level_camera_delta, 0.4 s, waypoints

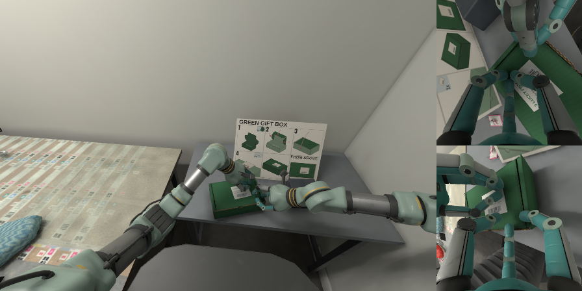R 164 588 346, -52 74 43, 60 67 -44, 25, tips 0 -24 147, 25 14 147, -7 4 146. L 128 590 414, 58 81 7, -8 15 -99, 6, tips 0 11 147, 10 -6 147, -10 -5 147. Base. Head 6 41. Camera 681, 0 66 75, 100 0 0

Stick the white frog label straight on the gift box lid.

R500506500499500500513t500501500i511517501m500500499 L487511498500498499501t500500500i500501499m500501500 B500500500
